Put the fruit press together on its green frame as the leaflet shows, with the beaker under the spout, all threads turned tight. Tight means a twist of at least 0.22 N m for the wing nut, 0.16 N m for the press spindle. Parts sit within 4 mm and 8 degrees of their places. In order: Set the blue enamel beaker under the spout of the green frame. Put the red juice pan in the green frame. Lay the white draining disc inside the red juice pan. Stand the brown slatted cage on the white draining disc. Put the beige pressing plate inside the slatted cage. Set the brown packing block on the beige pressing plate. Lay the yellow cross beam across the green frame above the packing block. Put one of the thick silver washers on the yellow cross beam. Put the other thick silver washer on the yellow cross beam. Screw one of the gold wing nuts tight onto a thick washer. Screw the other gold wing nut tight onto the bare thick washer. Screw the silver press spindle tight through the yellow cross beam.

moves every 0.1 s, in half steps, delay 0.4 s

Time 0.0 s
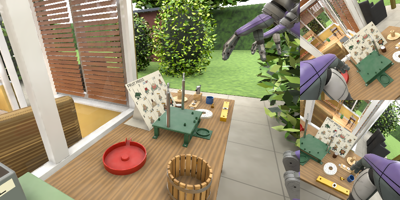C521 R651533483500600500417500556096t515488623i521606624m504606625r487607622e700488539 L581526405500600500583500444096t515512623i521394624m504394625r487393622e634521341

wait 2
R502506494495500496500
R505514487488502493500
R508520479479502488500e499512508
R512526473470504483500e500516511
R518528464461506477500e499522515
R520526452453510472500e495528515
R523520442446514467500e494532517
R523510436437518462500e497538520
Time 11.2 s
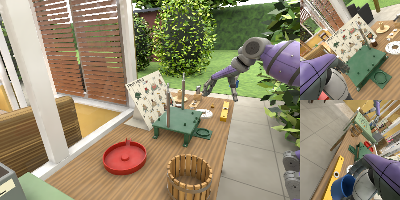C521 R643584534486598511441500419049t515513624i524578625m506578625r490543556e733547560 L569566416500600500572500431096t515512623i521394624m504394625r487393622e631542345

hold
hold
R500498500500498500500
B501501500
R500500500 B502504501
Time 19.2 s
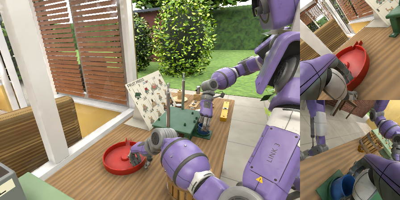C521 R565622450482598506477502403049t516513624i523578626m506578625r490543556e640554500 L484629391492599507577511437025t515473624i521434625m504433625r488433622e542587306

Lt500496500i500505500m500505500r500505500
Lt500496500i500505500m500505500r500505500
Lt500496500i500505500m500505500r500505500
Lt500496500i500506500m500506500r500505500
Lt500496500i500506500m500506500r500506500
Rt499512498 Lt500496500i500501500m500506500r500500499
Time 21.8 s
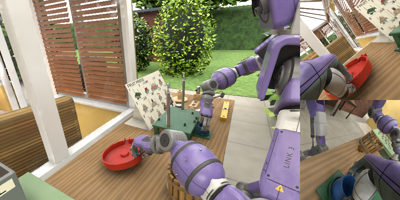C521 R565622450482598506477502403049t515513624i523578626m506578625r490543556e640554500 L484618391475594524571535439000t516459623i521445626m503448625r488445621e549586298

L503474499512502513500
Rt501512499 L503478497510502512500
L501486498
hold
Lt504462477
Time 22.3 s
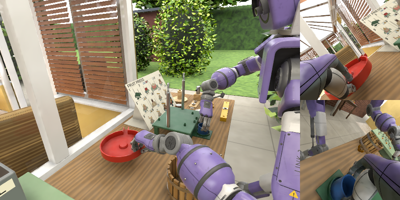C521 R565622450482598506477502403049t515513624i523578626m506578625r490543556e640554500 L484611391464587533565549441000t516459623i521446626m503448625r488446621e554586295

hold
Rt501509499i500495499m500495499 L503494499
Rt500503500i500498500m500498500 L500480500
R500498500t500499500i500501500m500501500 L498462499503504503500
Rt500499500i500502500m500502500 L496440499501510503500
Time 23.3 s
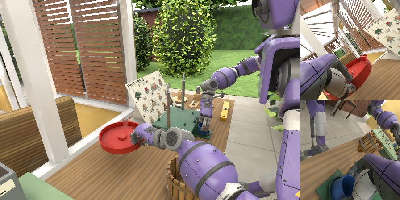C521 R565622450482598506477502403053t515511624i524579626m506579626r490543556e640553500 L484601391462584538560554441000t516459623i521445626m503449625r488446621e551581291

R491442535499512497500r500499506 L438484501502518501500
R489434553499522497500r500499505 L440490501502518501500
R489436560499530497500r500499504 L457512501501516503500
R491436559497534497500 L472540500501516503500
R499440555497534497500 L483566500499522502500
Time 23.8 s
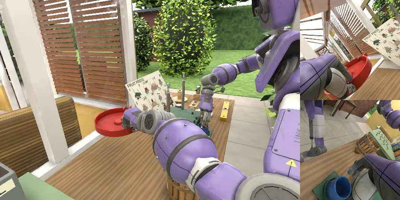C521 R565613451482598506476502403068t515505624i524589626m506588626r490542560e642550501 L476586391470585543547552429000t516459623i521446626m503449625r488446621e536560287

R506446553498536495500 L487582500499526502500
R514448554498536495500 L491594501499528502500
R521450554499536497500 L496600501499530502500
R526452552499538497500 L499590502501524503500
R529450553496538499500 L500578500501518503500
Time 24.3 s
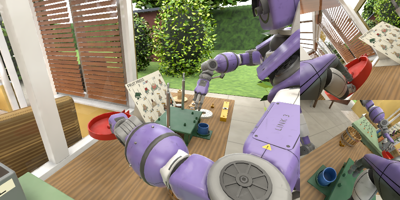C521 R563596466487599508451501413070t515504624i524590626m506589626r490540565e649540501 L465594391479586546534551421000t516459623i521446626m503449625r488446621e529559293

R534452553496536499500 L498556499501510503500
R536456552497536497500 L500540500
R539458550497536497500 L502530501
R542458549496538499500e546472468 L502524501502500501500t502463479i497532482
R543458550496538499500 L500518500
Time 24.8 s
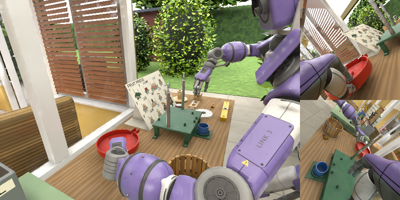C521 R569582481493599509424501436070t515504624i524590626m506589626r490540565e662529497 L464619391490587549515549414000t516459623i521446626m503449625r488446621e530576307

R545462553496538499500 L500512500
R547464553496538499500 L500508500
R545466553496536501500
R548468554496536501500 L501498498
R548472554496536499500
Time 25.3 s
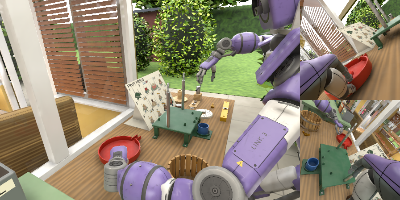C521 R579570495498600507406501466070t515504624i524590626m506589626r490540565e675520489 L464628392491587549513550414000t516459623i521446626m503449625r488445621e530580313

R553478558496538499500
R557486559496536501500
R560492562497534501500
R562496563497532501500
R555500554498522499500
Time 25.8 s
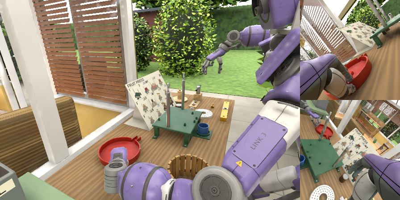C521 R592561510500600503400500501070t515504624i524590626m506589626r490540565e683513480 L464629392491587549514549414000t516459623i521446626m503449625r488446621e531581313

R541500539500510500500 Lt501464479i497532481
R522500521
hold
hold
hold
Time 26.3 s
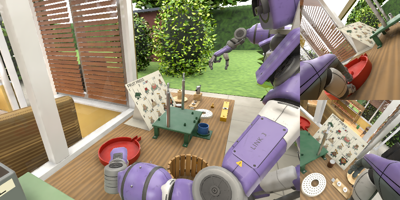C521 R608559526500600500405500530070t515504624i524590626m506589626r490540565e688510474 L464629391491587549514549414000t516459623i521446626m503449625r488446621e531581313

L500498500501500498500t500479491i498519492m501508496r500503499
Lt500498499i500502499m500501499r500501500
Lt500501500i499499500m500499500r500499500
L502496501t499501500i498499500m500498500r500498500
L500488500t499501500i499499500m500498500r500498499
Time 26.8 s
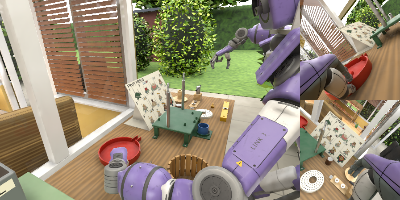C521 R611559529500600500405500531070t515504624i524590626m506589626r490540565e688511473 L464629391491587548514549414000t516459623i521446626m503449625r488445621e531581313

L500478500t499501499i499498499m500498499r500497500
L500464500t499507500i499492499m500491500r500492500e493482478
L500452500t499513500i500489499m500487500r500489500
L499440502497494501500t499510501m501490500r500492500
L498432506496486499500t500504501i500496500r500497500
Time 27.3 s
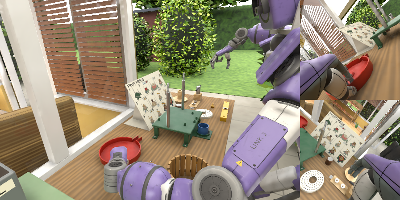C521 R611559529500600500405500531070t515504624i524590626m506589626r490540565e688511473 L464628392492587549514549414003t516463624i522444627m503446626r488443621e530580313

L493428514496476499500
L486432527494470498500
L477450540494466498500t500499500
L468472552495464496500
L465496560495466496500
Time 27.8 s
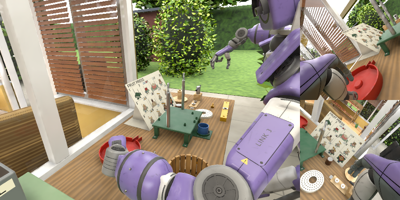C521 R611559529500600500405500531070t515504624i524590626m506589626r490540565e688511473 L464614392489588547519548414026t515475624i521433625m504434625r488432621e529573305

L462510563495466496500
L463516565495464496500
L464518563495464496500
L466524564496464494500
L470526564496464494500
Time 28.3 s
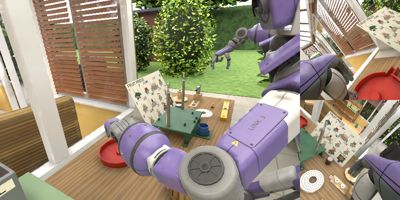C521 R611559529500600500405500531070t515504624i524590626m506589626r490540565e688511473 L456603403478591536545542421025t515473625i521433625m504433625r488433621e521564308

L475528568494462493500
L482532568494462493500
L492534574496464494500
L501536573496468494500
L506532560497478497500
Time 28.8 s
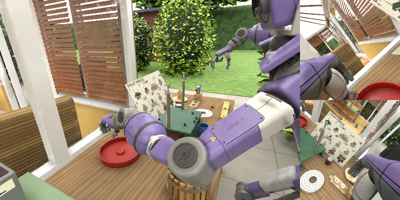C521 R611559529500600500405500531070t515504624i524590626m506589626r490540565e688511473 L447608421472593525570537439025t515473625i521433625m504433625r488433621e520575332

L509526546499488497500
L507518522499494497500
hold
L500504500
hold
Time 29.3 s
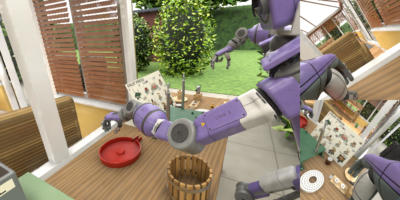C521 R611559529500600500405500531070t515504624i524590626m506589626r490540565e688511473 L444616439471595514586532460025t515473625i521433625m504433625r488433621e523577361

hold
hold
B496496504
B489490511
B482483518
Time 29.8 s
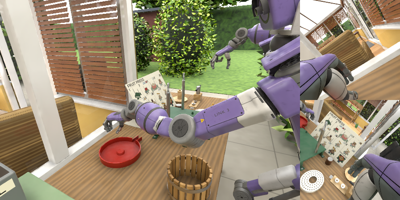C521 R611559529500600500405500531070t515504624i524590626m506589626r490540565e688511473 L445618442472595513587531462025t515473625i521433625m504433625r488433621e525576366

B475477524
B470471530
B466467534
L502498501 B464465536
B464465536
B466467535
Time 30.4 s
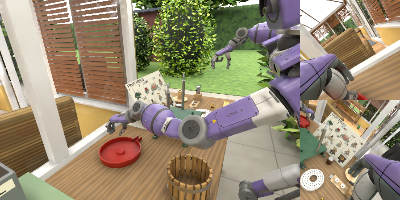C521 R612559530500600500404500526070t515504624i524590626m506589626r490540565e693511479 L451618436471595511589531466025t515473625i521433625m504433625r488433621e534576363

B470470531
B474475526
B480481521
B486487515
B493493507
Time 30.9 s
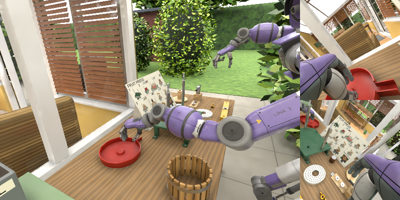C521 R618559536500600500401500513070t515504624i524590626m506589626r490540565e704511496 L470618421470595507593531479025t515473625i521433625m504433625r488433621e562576360

hold
hold
hold
hold
hold
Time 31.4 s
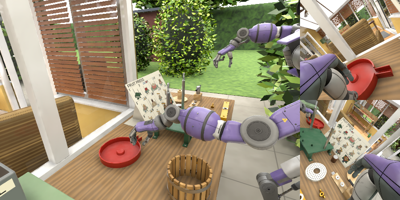C521 R620559539500600500400500506070t515504624i524590626m506589626r490540565e708511505 L481618414469595505594531485025t515473625i521433625m504433625r488433621e577576359

hold
hold
L502518494500502500500
L505534491
L503542492500502500500
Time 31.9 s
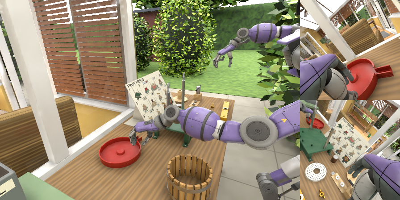C521 R619559539500600500400500506070t515504624i524590626m506589626r490540565e708511505 L480618414470595505594531485025t515473625i521433625m504433625r488433621e576576360

L501540498
L502532501
L502526501
L500514500
L500504500
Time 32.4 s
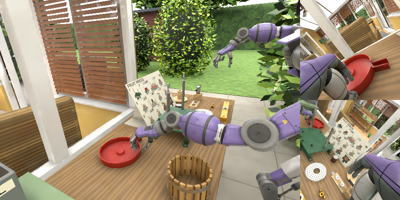C521 R619559539500600500400500506070t515504624i524590626m506589626r490540565e708511505 L481625412470595505594531484025t515473625i521433625m504433625r488433621e578578360

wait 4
L498502499
hold
hold
Lt500497500i500503500m500503500r500502500
Lt500495500i500505500m500505500r500504500
Lt500495500i500505500m500505500r500504500
Lt500495500i500505500m500505500r500504500
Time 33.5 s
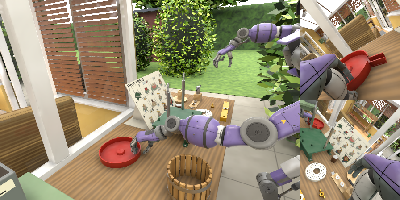C521 R619559539500600500400500506070t515504624i524590626m506589626r490540565e708511505 L481629413470595506594531484025t515473625i521433625m504433625r488433621e578578362

Lt500495500i500505500m500505500r500504500
Lt500495500i500505500m500505500r500504500
Lt500495500i500505500m500505500r500504500
Lt500495500i500505500m500505500r500504500
Lt500495500i500506500m500505500r500504500
Lt500499499i500503499m500501499r499500500
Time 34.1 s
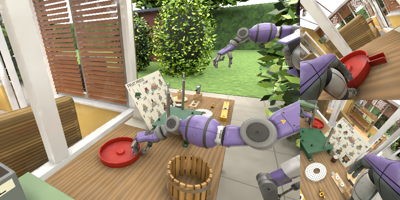C521 R619559539500600500400500506070t515504624i524590626m506589626r490540565e708511505 L481630412470595506594531484010t515466625i521440625m504441625r488439621e578578362

Lt502482493i499510496m500505497r500503499
Lt504466482i499518490m501509494r501505498
L500500500499500502500t506457472i498525486m501513493r501507497
L501496498502504511500t507459473m501513493
L503492499506506524500t507460474
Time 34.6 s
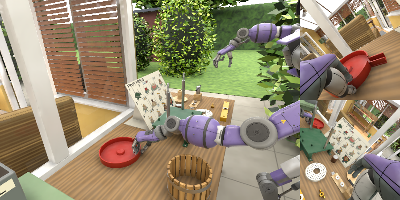C521 R619559539500600500400500506070t515504624i524590626m506589626r490540565e708511505 L481629413470595506594531484001t515462625i521446626m504446626r487442622e578578362

L503488497508506531500i499526486m501514493
L505484498506508530500t505461475
L504478499504506523500
L502468501503502514500i498528485m496515492
L500464500
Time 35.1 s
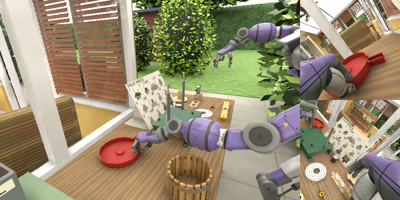C521 R619559539500600500400500506070t515504624i524590626m506589626r490540565e708511505 L481629412462592508590539482000t516458623i521446625m505446625r488443621e580581359

L501468498
L502478501t503462476i498529484m502512493
L502492501501502504500
hold
hold
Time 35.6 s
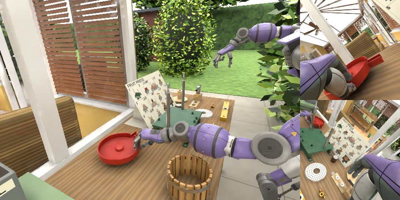C521 R619559539500600500400500506070t515504624i524590626m506589626r490540565e708511505 L481623412448585513582553480000t518457623i521445626m503448625r488445621e584586354

L500496500
hold
Lt501462476
L502494501
hold
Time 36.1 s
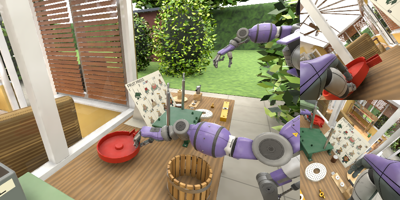C521 R619559539500600500400500506070t515504624i524590626m506589626r490540565e708511505 L481621412448584513582554479000t518457623i521444626m503448625r488446620e584586353

hold
hold
L500480500501500504500e493494489
L500458500501502504500t500462476i498530483m502512492e489488479
L501436498501506503500e483484470
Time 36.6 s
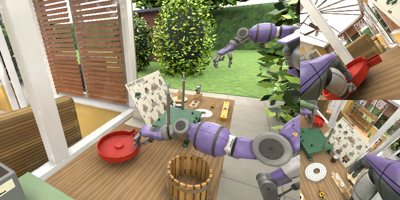C521 R619559539500600500400500506070t515504624i524590626m506589626r490540565e708511505 L481620413448584513582554479000t518457623i521444626m503448625r488446620e584586353

L503422497499512502500e480476461
L506404496499520502500
L511392493499528502500t499463477r501503499
L517398487499530502500
L523406483499530502500
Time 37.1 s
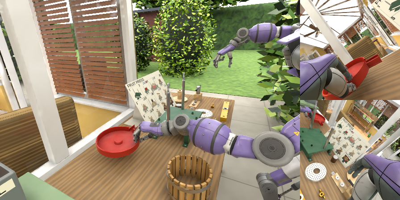C521 R619559539500600500400500506070t515504624i524590626m506589626r490540565e708511505 L481613412448584515581554478000t517457623i521444626m502448625r488446620e582583349

L533428480501528503500
L543454475501526503500
L560478469499526502500
L575490464499530502500
L590496458501534503500
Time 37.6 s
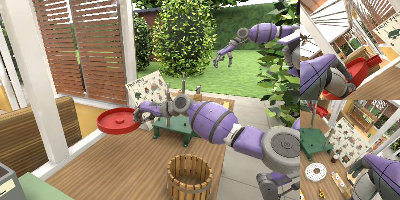C521 R619559539500600500400500506070t515504624i524590626m506589626r490540565e708511505 L485587410453584525574554459000t517457623i520444626m501448625r488446621e575570332

L601496458502536501500t498463477m504513492
L604494459502538501500
L604494461500538500500
L603492463500538500500
L602492467502536501500
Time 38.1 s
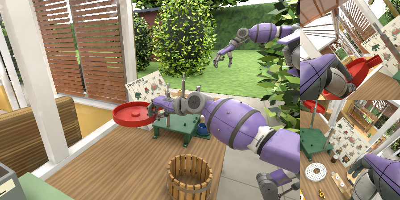C521 R619559539500600500400500506070t515504624i524590626m506589626r490540565e708511505 L503581402461585536560553440000t517457623i520444626m501448625r488446621e581562311

L600494477501536503500
L600498488501536503500t497463477m504514491r500504498
L584502509502532501500
L568506529502528501500e499510504
L548514554502528501500t497464478m502513492e471524526
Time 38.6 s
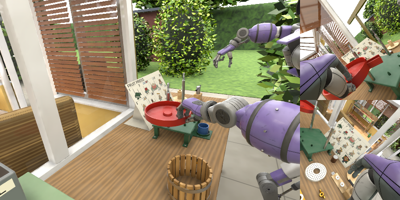C521 R619559539500600500400500506070t515504624i524590626m506589626r490540565e708511505 L532580393476585546537552423000t517457623i520445626m501448625r488445621e593548291

L530518575502530501500e451540548
L511522591502532501500e436554575
L496526599502532501500e434560593
L489534600502530501500t496464478i498531482m503514491e436554604
L488540596502528501500
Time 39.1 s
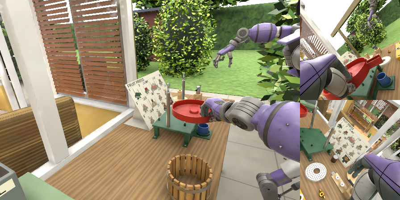C521 R619559539500600500400500506070t515504624i524590626m506589626r490540565e708511505 L554582397489586550512551415000t517457623i520445626m503448625r487445621e596549289

L490544579502520501500
L493546559502512501500m501513492
L496542535502506501500
L499530515504502501500
L501516504m504515490r501505498
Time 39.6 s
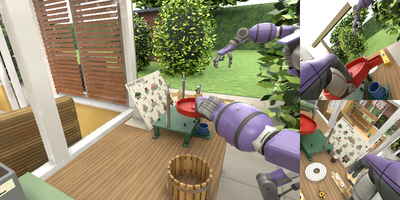C521 R619559539500600500400500506070t515504624i524590626m506589626r490540565e708511505 L554591424505586550487551415000t516457623i521445626m504448625r487445621e579563314

hold
L501498498502500501500
L501498498503500499500m502514491
hold
Lm501513492
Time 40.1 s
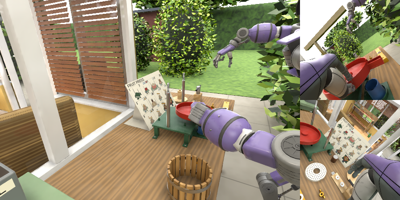C521 R619559539500600500400500506070t515504624i524590626m506589626r490540565e708511505 L553602433508586550481551416000t516458623i521445626m502448625r487445621e577570325

L497496501504498499500
L483498506506496496500m499512493
L467498515505492493500m497511494
L458500521504492495500e486496531
L452500525504492495500m500514492r501507497e484496537
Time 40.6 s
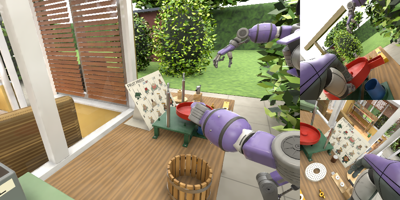C521 R619559539500600500400500506070t515504624i524590626m506589626r490540565e708511505 L553602433508586550481551416000t516458623i521445626m506447625r487444621e577570325

L450502526503494497500t498464479m502515491e487502546
L447504528
L450506526
L458512523m500513492
L476516513
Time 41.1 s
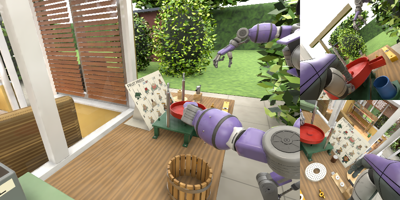C521 R619559539500600500400500506070t515504624i524590626m506589626r490540565e708511505 L544602437509585552488553416000t515458623i521445626m502447625r487443622e575570331

L492518504
L498518499
L500516500m498512493
L500514500
L500512500
